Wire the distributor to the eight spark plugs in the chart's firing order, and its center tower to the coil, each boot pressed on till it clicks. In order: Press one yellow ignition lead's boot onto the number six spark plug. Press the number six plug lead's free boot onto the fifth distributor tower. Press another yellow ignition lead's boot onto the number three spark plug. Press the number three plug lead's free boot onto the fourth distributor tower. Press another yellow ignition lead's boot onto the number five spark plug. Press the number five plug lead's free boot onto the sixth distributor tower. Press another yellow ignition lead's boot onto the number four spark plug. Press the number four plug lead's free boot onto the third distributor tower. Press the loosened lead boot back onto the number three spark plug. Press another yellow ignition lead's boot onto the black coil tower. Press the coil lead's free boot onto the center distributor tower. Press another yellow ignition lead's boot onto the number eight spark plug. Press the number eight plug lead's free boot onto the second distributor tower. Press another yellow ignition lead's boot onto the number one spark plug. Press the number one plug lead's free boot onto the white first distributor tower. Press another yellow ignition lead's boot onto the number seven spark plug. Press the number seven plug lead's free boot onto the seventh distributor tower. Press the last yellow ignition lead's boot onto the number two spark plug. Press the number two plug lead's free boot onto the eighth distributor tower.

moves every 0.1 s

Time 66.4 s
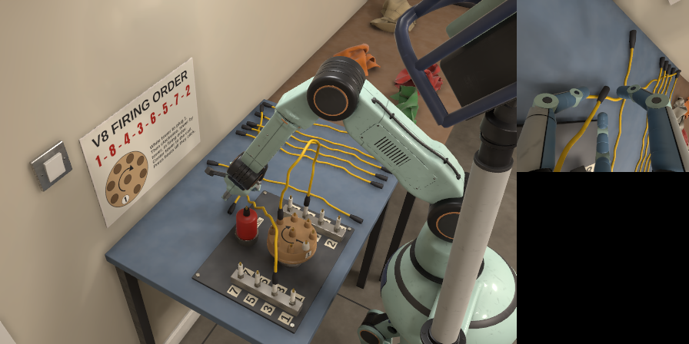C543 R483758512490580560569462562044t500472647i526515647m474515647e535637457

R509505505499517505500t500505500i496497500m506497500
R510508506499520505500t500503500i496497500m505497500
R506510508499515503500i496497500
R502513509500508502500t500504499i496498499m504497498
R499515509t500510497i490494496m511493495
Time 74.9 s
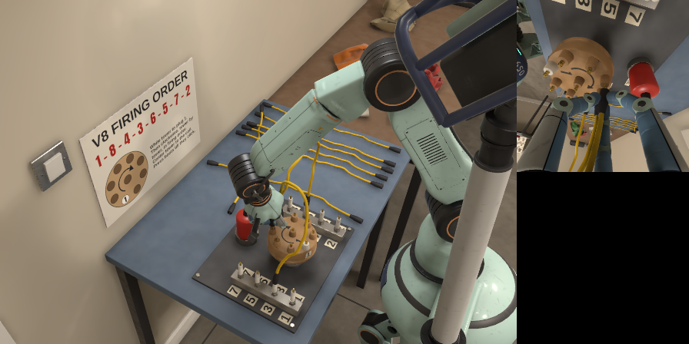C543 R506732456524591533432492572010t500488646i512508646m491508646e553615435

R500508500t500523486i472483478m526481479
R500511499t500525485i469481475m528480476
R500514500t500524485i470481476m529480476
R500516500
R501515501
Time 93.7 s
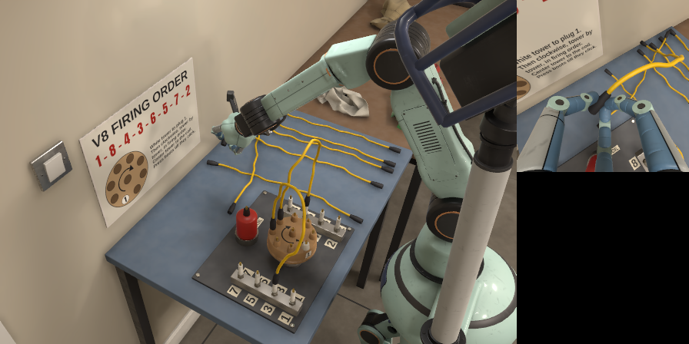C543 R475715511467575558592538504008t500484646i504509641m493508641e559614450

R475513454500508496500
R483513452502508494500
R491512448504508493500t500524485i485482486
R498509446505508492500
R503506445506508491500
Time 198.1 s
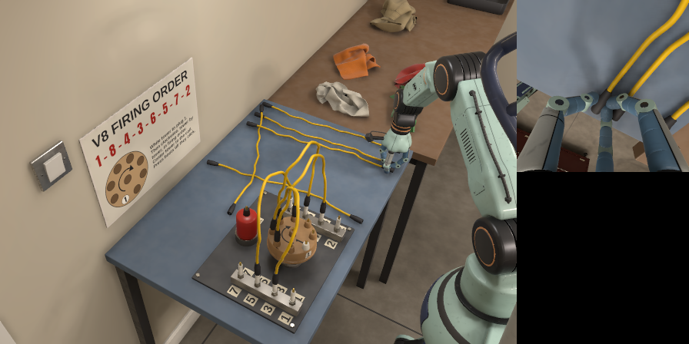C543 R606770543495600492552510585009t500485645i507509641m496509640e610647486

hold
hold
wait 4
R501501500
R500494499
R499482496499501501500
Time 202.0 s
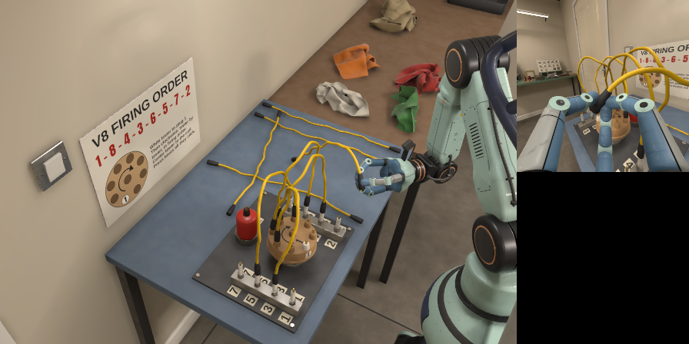C543 R560708464409485461459556572008t500485646i506509641m495509641e611632478

B499477500
Rt500525484i486484487 B499480500
B499488500
B501496500
B504496500
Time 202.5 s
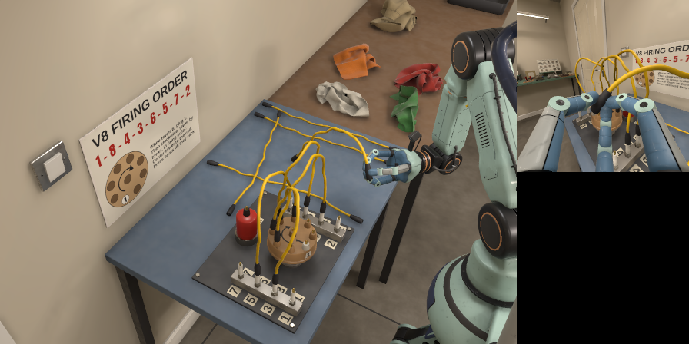C543 R566708473409484461459556572008t500485646i507509641m495509641e616632485

B507490500
B511483500
B515477500
B518473500
B520470500
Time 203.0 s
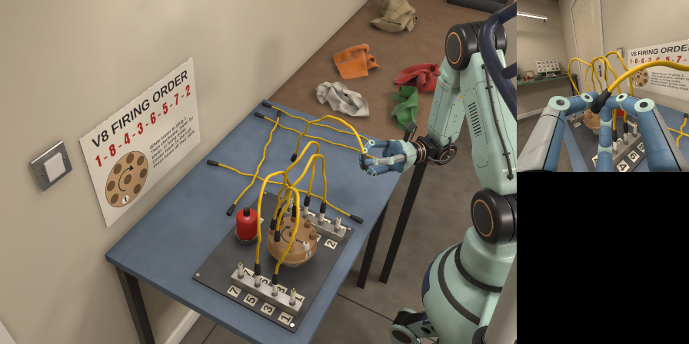C543 R565708482409484461459556572008t500485646i507509641m495509641e615632496

B522467500
Ri487484488 B523466500
B523465500
B522466500
B521468500
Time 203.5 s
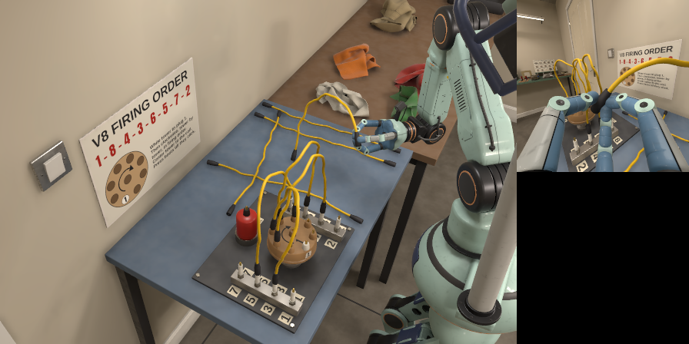C543 R564708504409484461459556572008t500485646i507509641m495508641e614632519

B520471500
B517475500
B514479500
B510485500
B506491500
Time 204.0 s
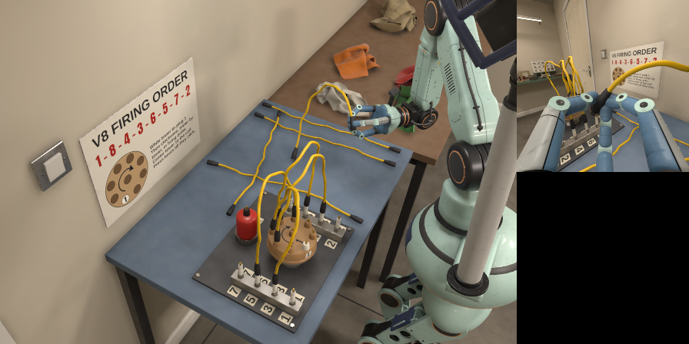C543 R564708523409484461459556572008t500485646i507509641m495508641e614632535

hold
hold
hold
hold
Ri487483488m512485489
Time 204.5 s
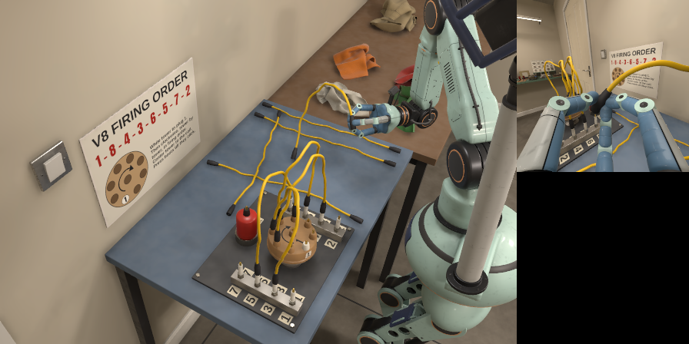C543 R564708523409484461459556572008t500485646i507509641m495508641e614632535

hold
hold
hold
hold
R499500499
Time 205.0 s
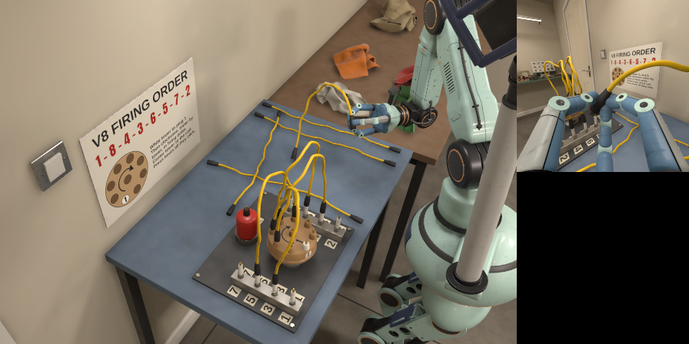C543 R564708523409484461459556572008t500485646i507509641m495508641e614632536

R495499496501497500500
R489499492503494501500
R479499485505490502500
R471499480506486502500t500526483
R462498476508483504500
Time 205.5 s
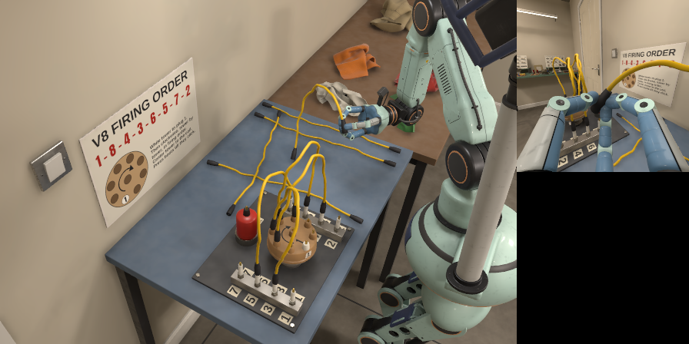C543 R557708518415485449450551570008t500485646i507509641m495508641e605632533

R455498475510481506500
R451498477511480507500
R449498481512481509500
R447498485513483510500i488483489m511484490
R446498488513485511500
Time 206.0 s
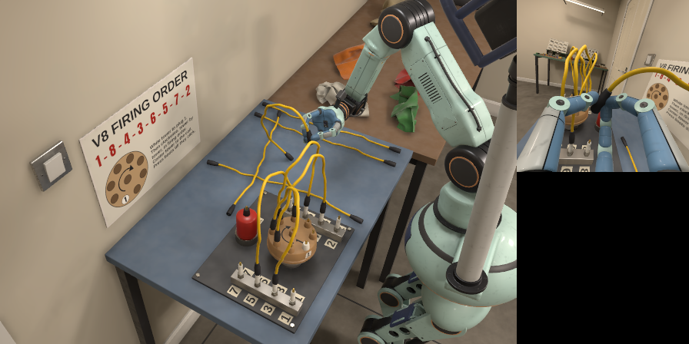C543 R529707505444491418419526552008t500485646i507509641m495508641e583635523

R446500488512487512500
R447502487511487512500
R451507483508488511500
R455513478506489510500
R461520473504490507500
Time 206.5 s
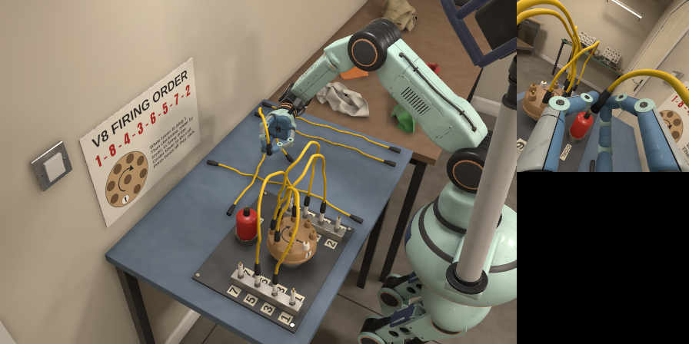C543 R502710496469498405405500531008t500485646i507509641m495508641e565647517

R469524470502492504500
R477527468500493502500
R484527469499494501500
R490525473499495500500
R494521477500497499500
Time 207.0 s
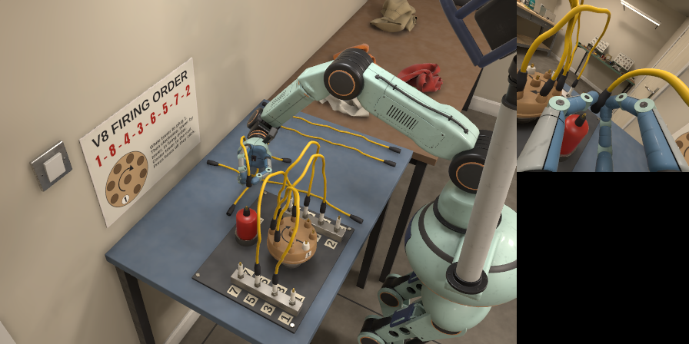C543 R491722481483497402402495517008t500485646i507508641m495508641e552663511

R497516482500499499500
R498512487
R499508492
R500504495
R500502498
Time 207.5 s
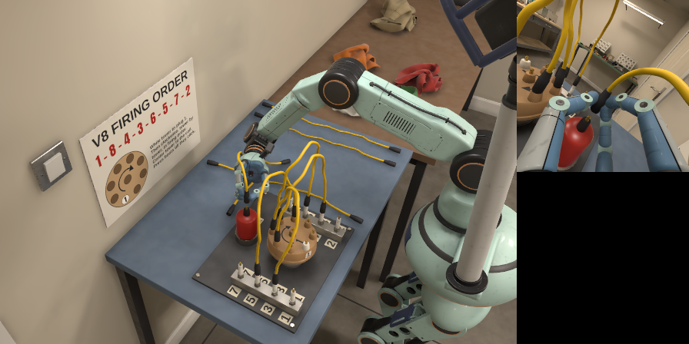C543 R489729473485497401401496515008t500485646i507508641m495508641e549666508

Ri489483490
hold
hold
hold
hold
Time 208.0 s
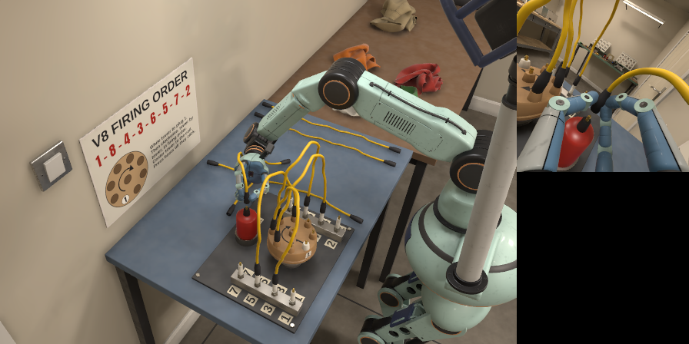C543 R489729473485497401401496516008t500484646i507508641m495508641e549666508

hold
Rt500527482
hold
hold
hold
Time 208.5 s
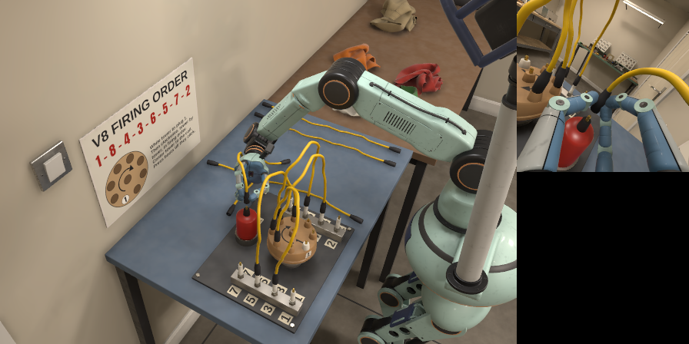C543 R489729473485497401401496516008t500485646i507508641m495508641e549666508

hold
hold
hold
hold
hold
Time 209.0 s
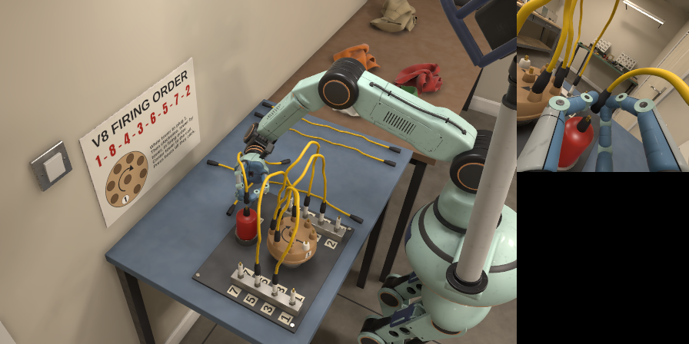C543 R489729473485497401401496516008t500485646i507508641m495508641e549666508

hold
hold
hold
hold
hold
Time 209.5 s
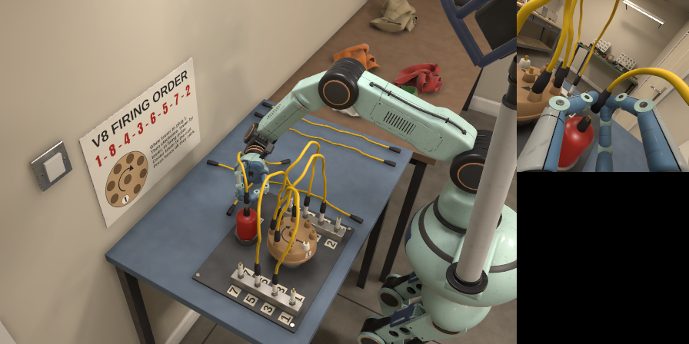C543 R489729473485497401401496516008t500485646i507508641m495508641e549666508

hold
hold
R500502501501500500500i490482490m510484491
R501503502502500500500
R501504502502500500500
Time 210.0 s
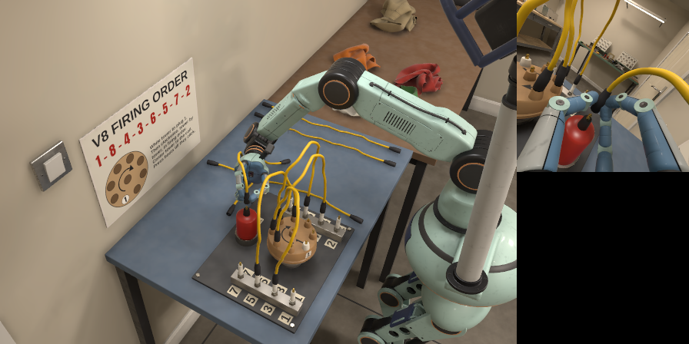C543 R489730473485499401401496515008t500484646i507508642m495508641e549666508

R501504502502500499500
R501505500
R500504499
R499504498
R498503497
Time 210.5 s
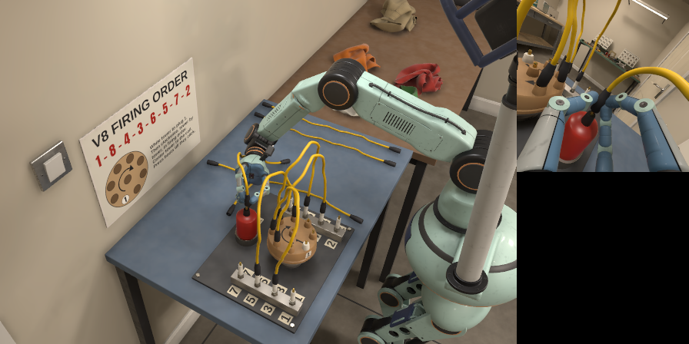C543 R489733473485500401401497515008t500484646i507508642m496508641e549667508

R498503497
R499503498
R500503500
R500504501
R500506500
